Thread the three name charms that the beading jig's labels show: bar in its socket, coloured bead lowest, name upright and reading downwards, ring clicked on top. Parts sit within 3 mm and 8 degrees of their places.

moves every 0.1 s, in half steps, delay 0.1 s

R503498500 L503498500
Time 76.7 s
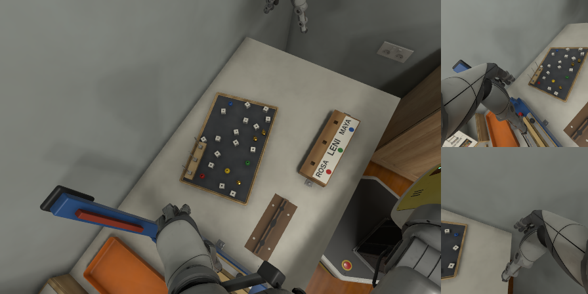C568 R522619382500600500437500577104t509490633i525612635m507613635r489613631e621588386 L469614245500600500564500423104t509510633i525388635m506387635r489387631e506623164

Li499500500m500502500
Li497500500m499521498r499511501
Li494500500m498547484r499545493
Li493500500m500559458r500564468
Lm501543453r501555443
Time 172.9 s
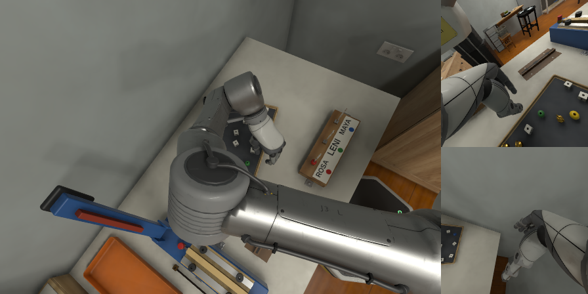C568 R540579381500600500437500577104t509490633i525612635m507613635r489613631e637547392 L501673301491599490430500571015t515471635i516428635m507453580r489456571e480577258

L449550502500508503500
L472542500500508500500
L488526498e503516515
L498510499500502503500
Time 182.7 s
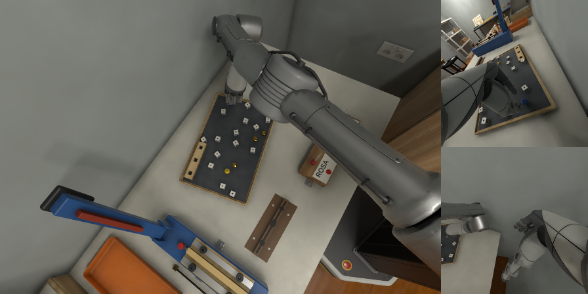C568 R541579381500600500437500577104t509490633i525612635m507613635r489613631e637547391 L480681362487599503528501596012t515469634i517429636m507453580r489456571e513596310

L496510499
hold
hold
hold
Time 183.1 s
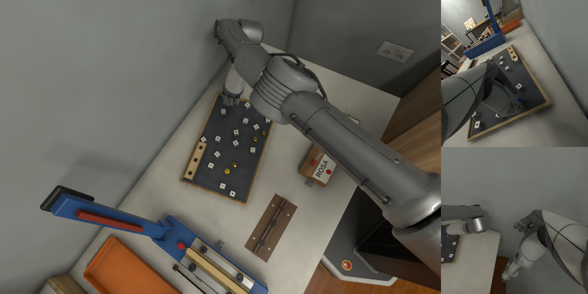C568 R541579381500600500437500577104t509490633i525612635m507613635r489613631e637547391 L479682362487599505531500595012t515469634i517429636m507453580r489456571e513596309

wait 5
L502498494
hold
hold
hold
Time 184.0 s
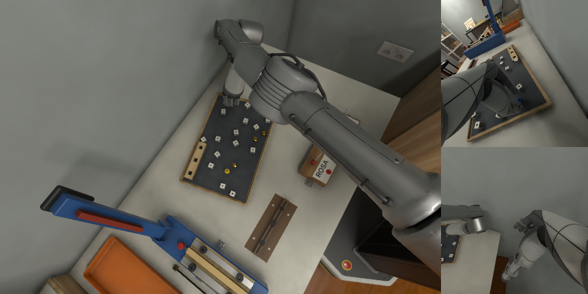C568 R541579381500600500437500577104t509490633i525612635m507613635r489613631e637547392 L479682362487599505531500595012t515469634i517429636m507453580r489456571e512596309

L500504490t501496500i500505500
L499512486t501495500i500506500
L499518489i501507500
L502520494t501496500i501507500
L503516497t501496500i501506500
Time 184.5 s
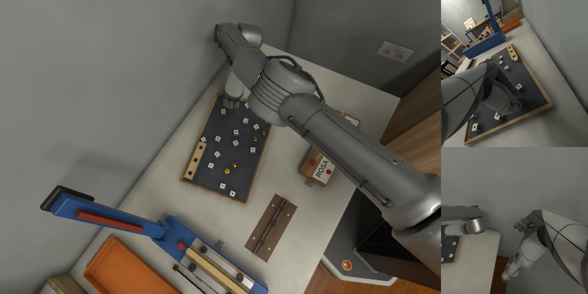C568 R541579381500600500437500577104t509490633i525612635m507613635r489613631e637547392 L478686360487599504531500595004t516464634i517436636m507453580r489456571e512598309

L501510498t501496500i501507500
Lt500497499i500505498m500500499
Lt501496498i501507497m500500497r500500497
Lm500500496
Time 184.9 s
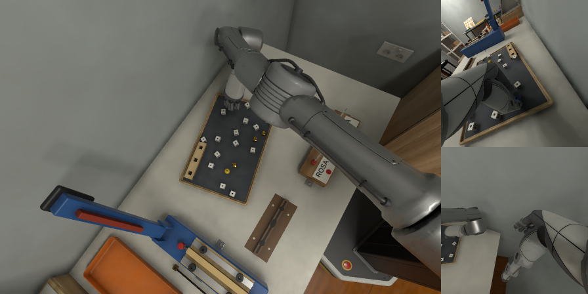C568 R541578381500600500437500577104t509490633i525612635m507613635r489613631e637547392 L479687361487599505531500595004t516465635i517438637m507453580r489456571e512599309

Li501505498r500500497
Lm500500497r500500497
hold
hold
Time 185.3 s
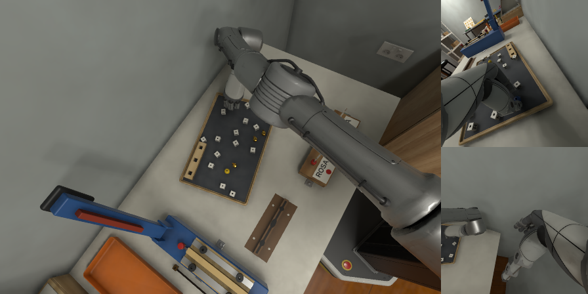C568 R541579381500600500437500577104t509490633i525612635m507613635r489613631e637547392 L478688360487599505531500595004t516465634i517438636m507453576r489456567e512599309

L503492497
L504482495
L507466495500490500500
L516452493500480500500
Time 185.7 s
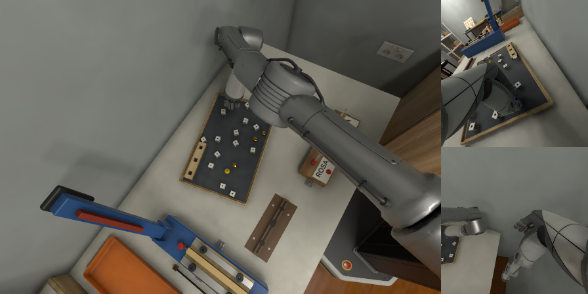C568 R541579381500600500437500577104t509490633i525612635m507613635r489613631e637547392 L479685360487599504530500595004t516465634i517438636m507453575r489456566e511596308

L541446484500474500500m500500498r500499499
L565446478500470500500
L583454474500466500500
L591464471498466499500
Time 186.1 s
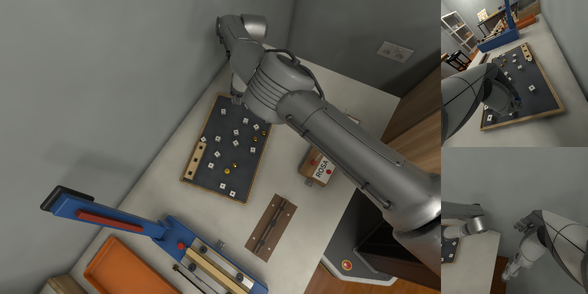C568 R541579381500600500437500577104t509490633i525612635m507613635r489613631e637547392 L489674357486599502510499599004t516465634i517438636m507453573r489456565e508587306

L595470469498466499500e495476493
L596470470500466497500
L596470470500466497500
L595470469498466499500
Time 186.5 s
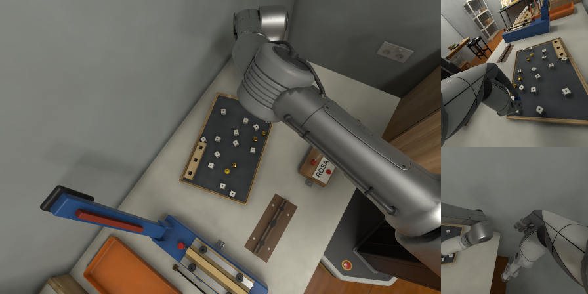C568 R541579381500600500437500577104t509490633i525612635m507613635r489613631e637547392 L509668351485599499485499599004t516465634i517438636m507453573r489455565e506580303

L596470470498466499500
L596470470500466497500
L595470469500466497500
L595470469500466497500
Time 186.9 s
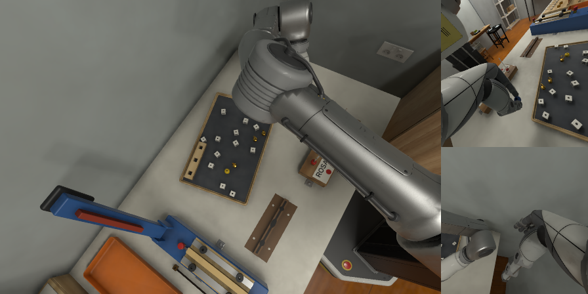C568 R541579381500600500437500577104t509490633i525612635m507613635r489613631e637547392 L530661345486599495461499592004t516465634i517438636m507453573r489455565e504577301

L595470472500466497500e500486497
L595472472500466497500e501486498
L596474470500466497500e500490497
L595478469500466497500e498492496
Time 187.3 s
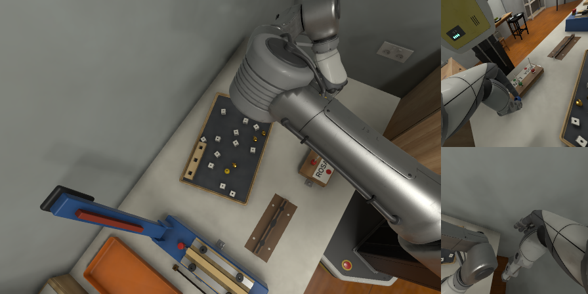C568 R541579381500600500437500577104t509490633i525612635m507613635r489613631e637547391 L551655339487599492439499579004t516465634i517438636m507453573r489455565e504572300

L585488471500466497500
L572500478501466496500
L547512487501470496500
L522518492500476497500
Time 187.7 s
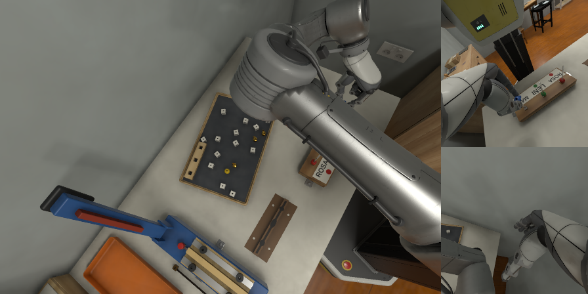C568 R541578381500600500437500577104t509490633i525612635m507613635r489613631e637547392 L568654334490599490422499562004t516465634i517438636m507453573r489455565e504572300

L507514495500486497500
L503504497
hold
hold
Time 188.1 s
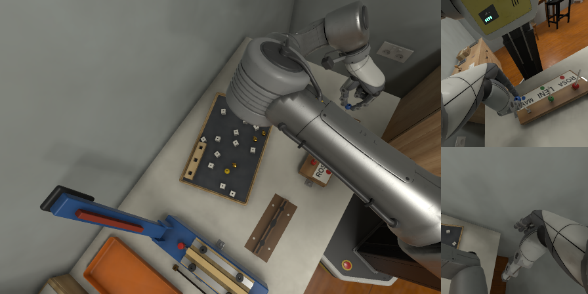C568 R541579381500600500437500577104t509490633i525612635m507613635r489613631e637547392 L569656334492599488417500555004t516465634i517438636m507453573r489455565e503574299

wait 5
L501500498
hold
hold
hold
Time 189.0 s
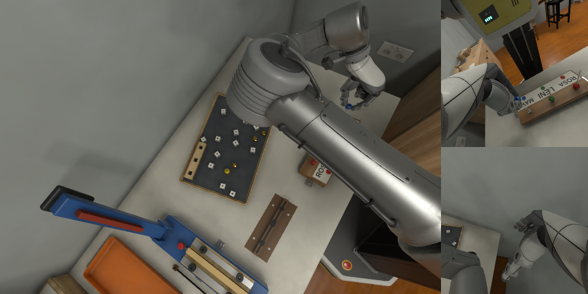C568 R541579381500600500437500577104t509490633i525612635m507613635r489613631e637547392 L569656334493599488417500555004t516465634i517438636m507453573r489455565e503574299

L503500497507500511500
L505502497514500521500
L507502495517500524500
L505504497515500523500
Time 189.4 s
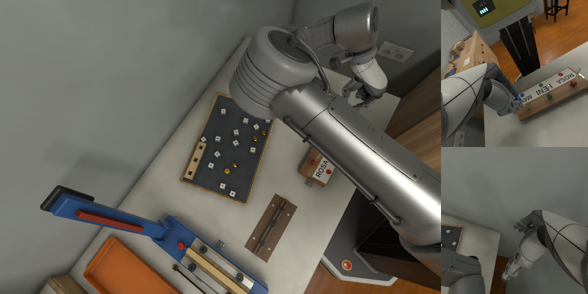C568 R541579381500600500437500577104t509490633i525612635m507613635r489613631e637547391 L570657334480598496418486555004t516465634i517438636m507453573r489455565e506567300

L503508497511500514500
L503508497
L500506497
hold
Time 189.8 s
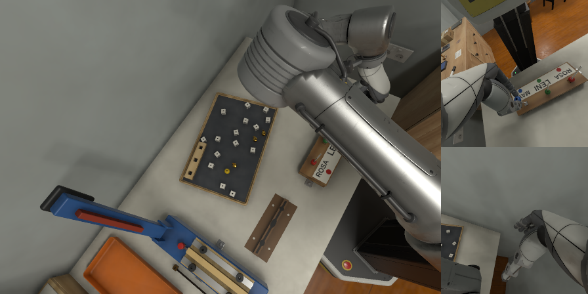C568 R541579381500600500437500577104t509490633i525612635m507613635r489613631e637547392 L570659334474597501419478554004t516465634i517438636m507453573r489455565e508565302

hold
hold
hold
hold
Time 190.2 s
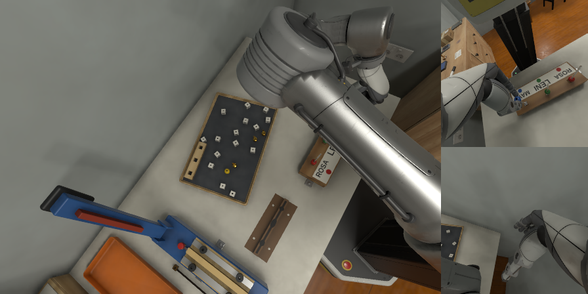C568 R541578381500600500437500577104t509490633i525612635m507613635r489613631e637547391 L570659334474597501419478554004t516465634i517438636m507453573r489455565e508565302

hold
L501546498t501497499i500502499
L501590498t500499500i500501500
L500598500t500501500i500499500
L500580497500500500500
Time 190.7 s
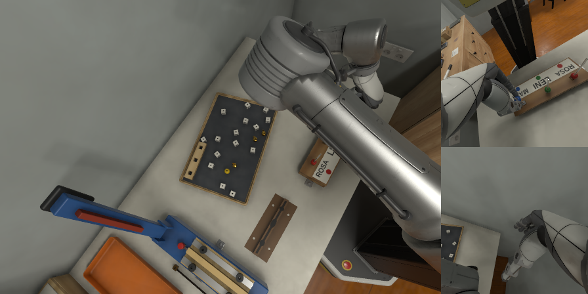C568 R541578381500600500437500577104t509490633i525612635m507613635r489613631e637547392 L570671334474597500419478554005t516466634i517437636m507453573r489455565e509575305

L501544496t500501500i500499500
Lt500501500i500498500
Lt499505500i499494500
L501498498t499508500i499490499m500500502r500501503
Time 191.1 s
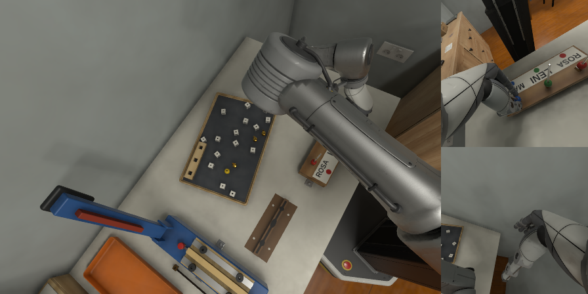C568 R541579381500600500437500577104t509490633i525612635m507613635r489613631e637547391 L570680334474597500419478554007t516467634i517436636m507453573r489455565e509579306

Lt499506500i499492500m500499504r500501504
Lt500502500r500501505
L500496497t501497500i500501500m500500502
L500480497i500502500m500500502r500500502
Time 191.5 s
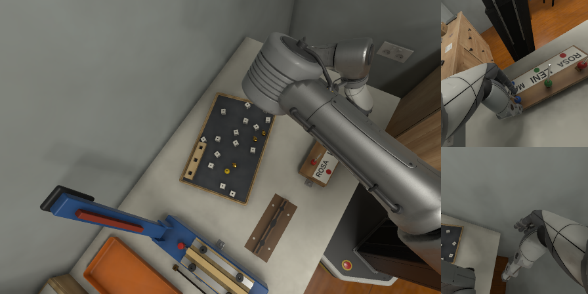C568 R541579381500600500437500577104t509490633i525612635m507613635r489613631e637547391 L570680334474597501419478554018t515473634i516426636m507452577r489457570e509579306

L501462498
L501440498500502500500m499500502
L500420497498504499500
L497406497497504497500m500500502
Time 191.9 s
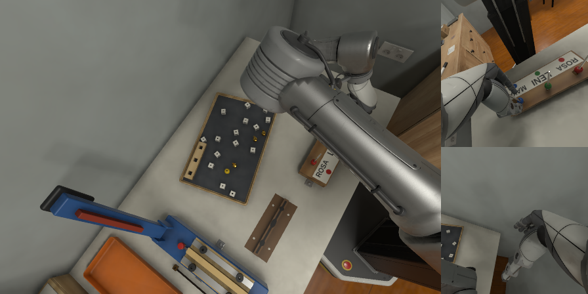C568 R541579381500600500437500577104t509490633i525612635m507613635r489613631e637547392 L570670334474597501419478555014t515471634i516428636m507452579r489457571e508571304

L488408496495506496500m500500501
L458436489495506496500
L427472482495506496500
L408502480495506496500e455506451
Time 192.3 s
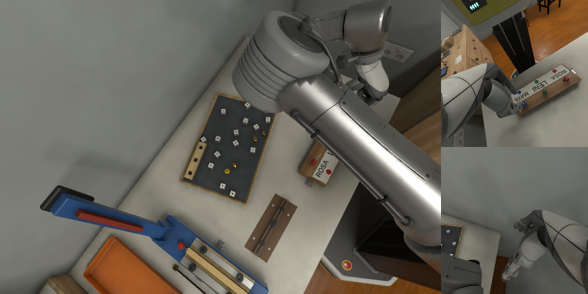C568 R541578381500600500437500577104t509490633i525612635m507613635r489613631e637547392 L564654333477597500421482559014t515470634i516428636m507453580r489457571e502564295

L402516477497506497500
L404522479497506497500
L405524477496506499500
L407524478496506499500
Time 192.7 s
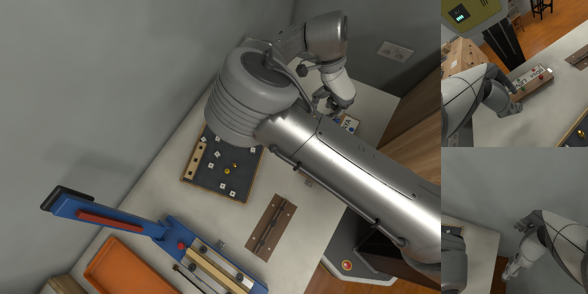C568 R541579381500600500437500577104t509490633i525612635m507613635r489613631e637547392 L542657328480598498423486563014t515470634i516428636m507453580r489457571e493568284

L407524478496508499500
L406524480497508497500
L406524480497506497500
L407524478496506499500
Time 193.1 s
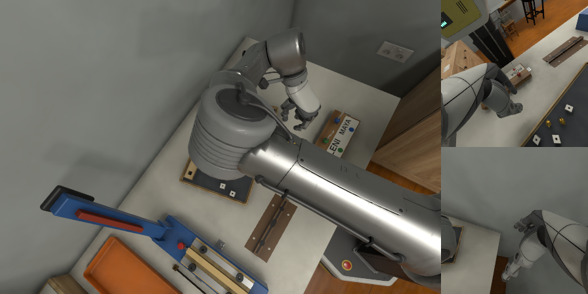C568 R541579381500600500437500577104t509490633i525612635m507613635r489613631e637547392 L522663323483599497427490567014t515470634i516428636m507453580r489457571e487572275

L407524478496506499500e488516480
L407524478496506499500
L407522481497508500500
L407524481498508499500
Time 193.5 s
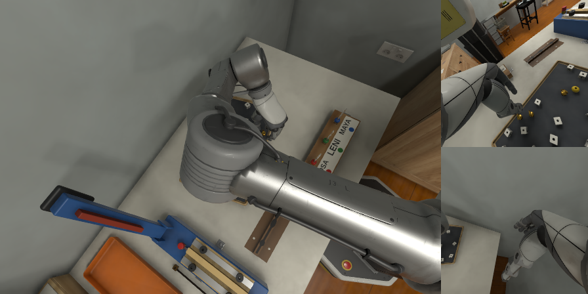C568 R541579381500600500437500577104t509490633i525612635m507613635r489613631e637547392 L501668318485599495430493571014t515470634i516428636m507453580r489457571e484576270

L407524478498506499500
L408524480496506499500
L410524481496506499500
L419528483497508500500
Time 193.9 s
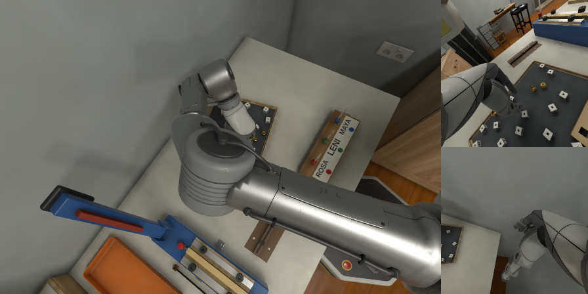C568 R540578381500600500437500577104t509490633i525612635m507613635r489613631e637547391 L480674314488599493433497574014t515470634i516428636m507453580r489457571e483582267

L429532486497508500500
L454532491498506499500
L478528495498504499500
L494516501499504502500
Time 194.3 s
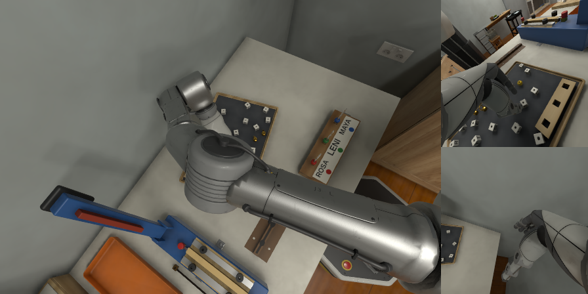C568 R540579381500600500437500577104t509490633i525612635m507613635r489613631e637547391 L467681311490599492436500577014t515470634i516428636m507453580r489457571e483590270

L502504501
hold
hold
hold
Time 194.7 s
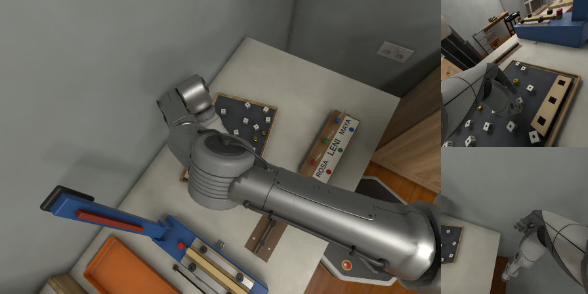C568 R541578381500600500437500577104t509490633i525612635m507613635r489613631e637547391 L466682311489599491437500578014t515470634i516428636m507453580r489457571e483590270

hold
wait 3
L506496499
hold
hold
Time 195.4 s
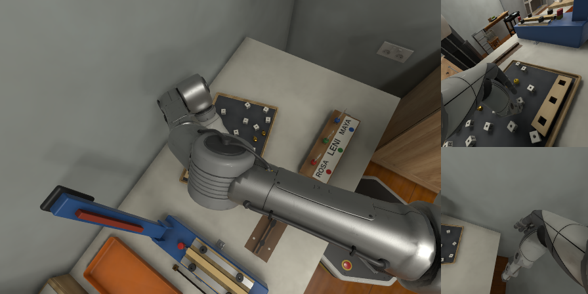C568 R540579381500600500437500577104t509490633i525612635m507613635r489613631e637547391 L467682311489599491437500578014t515470634i516428636m507453580r489457571e483590270

L503498500
hold
L503500500t500498500i500503500
L504514498t501495500i500506500
L505526497500502500500i500507500
L504524495t501495500i501507500
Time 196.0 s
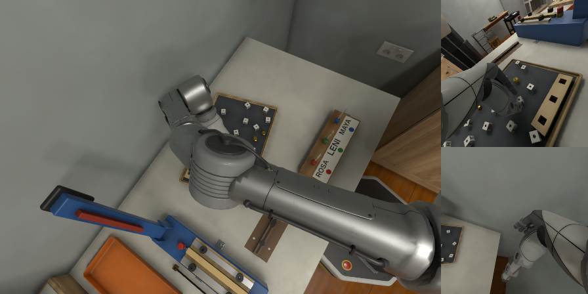C568 R540579381500600500437500577104t509490633i525612635m507613635r489613631e637547391 L467686311489599491438500578008t516467634i517433636m507453580r489457571e484592271

L503514497t501496500i501507500
Lt500498500i500503499
Lt500496499i500506498
L503498500t501493498i501508497m500500496r500500497
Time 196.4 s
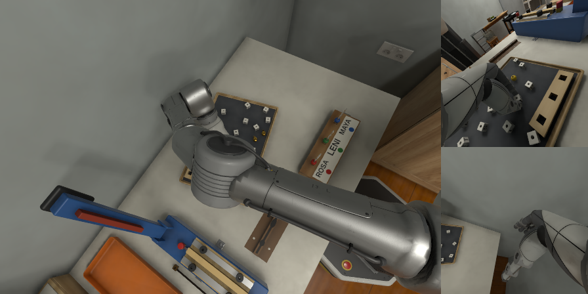C568 R540579381500600500437500577104t509490633i525612635m507613635r489613631e637547391 L467688311489599491438500578005t516466635i517437636m507452580r489457571e484594271

hold
Lt501491498i501508498r500500497
Lt501492498m500500497r500500497
L503496500t501492498m500500497r500500497
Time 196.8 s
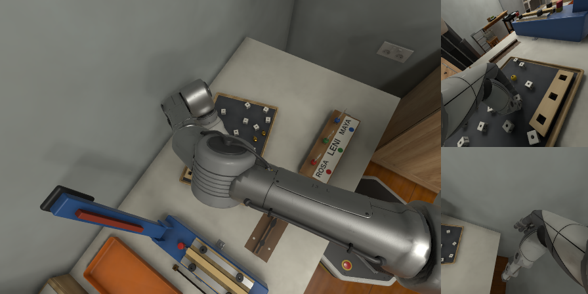C568 R540579381500600500437500577104t509490633i525612635m507613635r489613631e637547391 L467688311489599491438500578004t516465634i517437636m507452576r489456567e484594271

L503490500
L504482498t501492498m500500497r500499497
L508466496500498500500
L517452495500494500500t501492498m500500497r500499498e498466493
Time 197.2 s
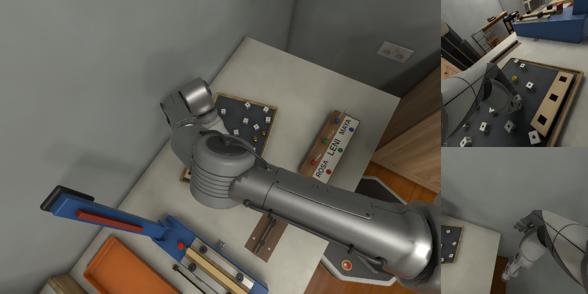C568 R540579381500600500437500577104t509490633i525612635m507613635r489613631e637547391 L467684311489599491438500578004t516465634i517437636m507452572r489456564e483591270

L542442493500492500500
L566442489500490500500t501492498m500500498r500499499
L583450487500490500500
L589460485498490499500
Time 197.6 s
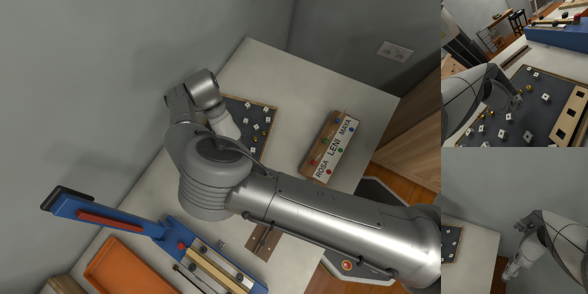C568 R541578381500600500437500577104t509490633i525612635m507613635r489613631e637547391 L480673309489599491433499574004t516465634i517437636m507452570r489455562e482580264

L592464485498490499500
L594466486498490499500
L595466485500490497500
L595466485500490497500
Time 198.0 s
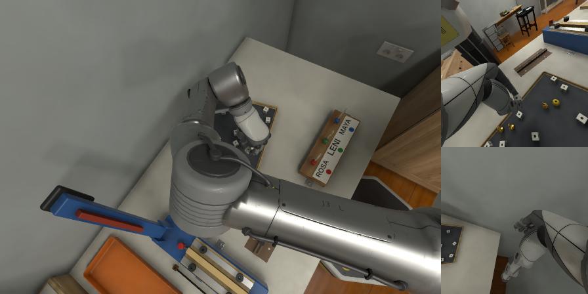C568 R540579381500600500437500577104t509490633i525612635m507613635r489613631e637547391 L500665306490599490427499569004t516465634i517437636m507452570r489454562e481573259

L594466486500490497500e504478501
L594466486500488497500
L595466485498488499500
L595468485498490499500
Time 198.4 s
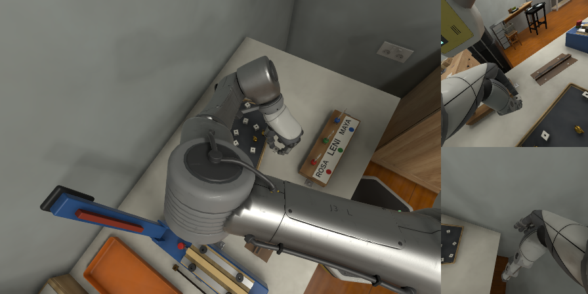C568 R541579381500600500437500577104t509490633i525612635m507613635r489613631e637547392 L520658303490599489422499563004t516465634i517437636m507452570r489454562e482568259

L595470485501490498500
L595476485501490498500
L585486487500490497500
L573498490500490497500
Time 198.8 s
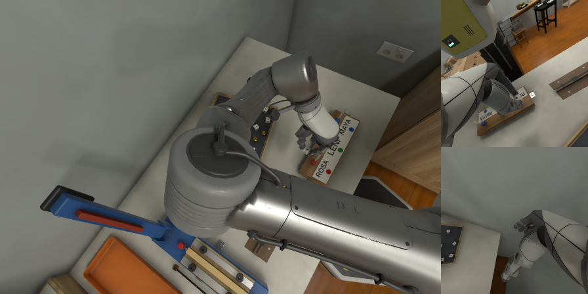C568 R541578381500600500437500577104t509490633i525612635m507613635r489613631e636547391 L539653300491599489418499557004t516465634i517437636m507452570r489454562e484565261

L549512494500490497500
L527518496500492497500
L511512496
hold
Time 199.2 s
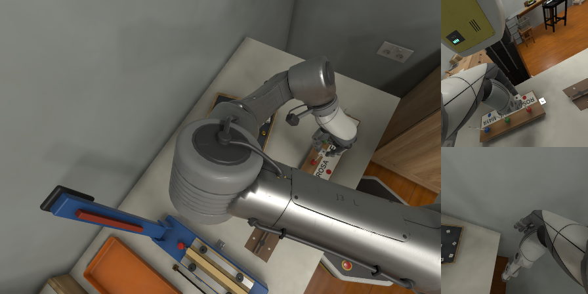C568 R540579381500600500437500577104t509490633i525612635m507613635r489613631e636547391 L546656299493599488415500553004t516465634i517437636m507452570r489454562e484567264

L501500498
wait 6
L501500498
hold
hold
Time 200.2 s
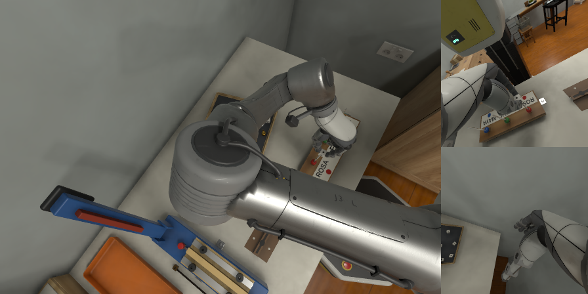C568 R541579381500600500437500577104t509490633i525612635m507613635r489613631e637547392 L546656299493599488415500553004t516465634i517437636m507452570r489454562e484568264

hold
L503502500500498500500
L502506501
L501510498
L501512498
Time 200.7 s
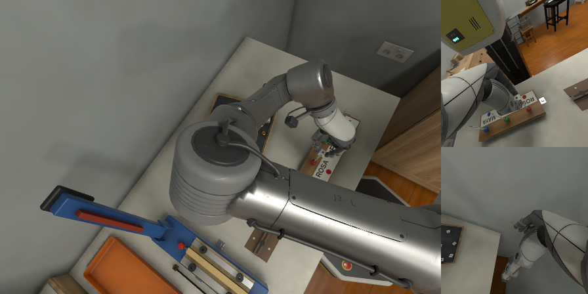C568 R541579381500600500437500577104t509490633i525612635m507613635r489613631e637547392 L546658299493599488415501552004t516465634i517437636m507452570r489454562e483569264

hold
hold
hold
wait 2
L501544498t501496499i501504499e500524516
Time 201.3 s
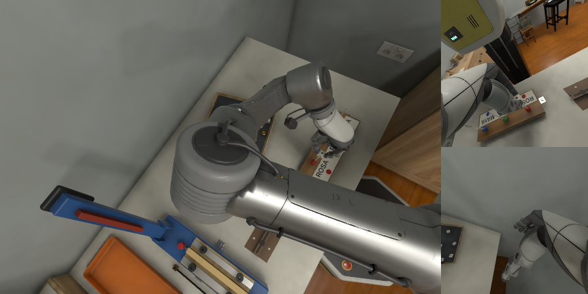C568 R541579381500600500437500577104t509490633i525612635m507613635r489613631e637547392 L546659299493599488415500552004t516465634i517437636m507452570r489454562e483569264

L501586498t500499500i500501500e500550528
L503582500t500501500i500499500
L503554500502498501500t500501500
L501526498t500501500i500499500
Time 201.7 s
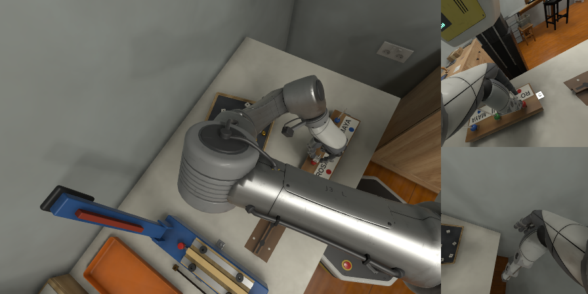C568 R540579381500600500437500577104t509490633i525612635m507613635r489613631e636547391 L546674299493599487415501552006t516466635i517436636m507452570r489454562e484579269

Lt500501500i500499500
Lt499505499i499494499m500500501
Lt499506499i499491499m500499503r500501504
Lt499505500i499493500m500499504r500501506
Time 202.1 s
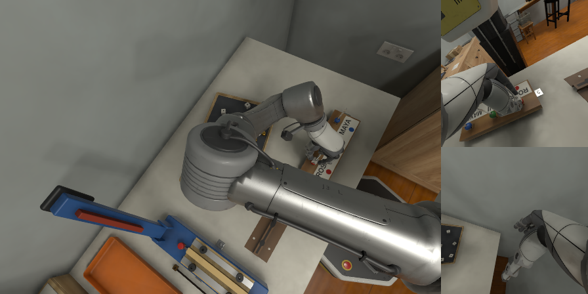C568 R541578381500600500437500577104t509490633i525612635m507613635r489613631e637547391 L546676299493599488414500551010t515469634i517433636m507452570r489455562e483579269

Lt500501500i500497500m500501507r500501506
L503490500t500499500r500501505
L504472498t500498500
L503450497500498500500m500500502r500501502
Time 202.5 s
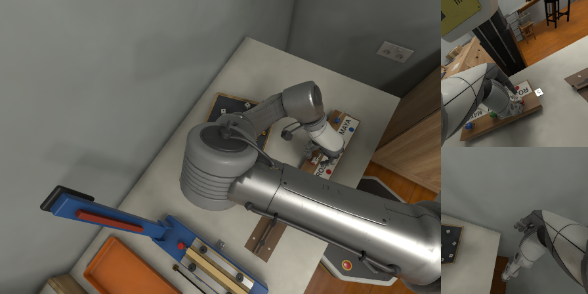C568 R540579381500600500437500577104t509490633i525612635m507613635r489613631e636547391 L546674299493599488414500551015t515472634i517428636m507453577r489456570e483578269

L501428498500492500500m500500502r500500501
L495416503500488500500m500500502
L487414507500484500500
L466440516500482500500
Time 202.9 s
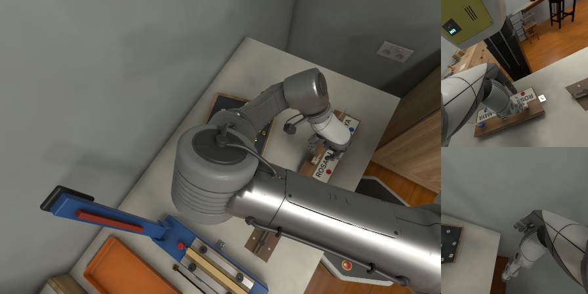C568 R541578381500600500437500577104t509490633i525612635m507613635r489613631e637547391 L545659299494599488411500546014t515471634i517428636m507453579r489456571e483567260

L442480530498482499500
L423512541497482500500e493512489
L419528542499482502500e494518498
L423534541500482500500e495526503
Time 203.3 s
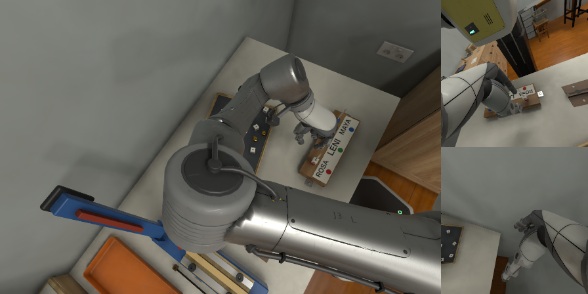C568 R540578381500600500437500577104t509490633i525612635m507613635r489613631e636547392 L531655306496599487406501533014t515471634i517428636m507453580r489456571e481569256

L424534539502482501500
L424534539500482503500
L423536541500482503500
L423536541500482503500
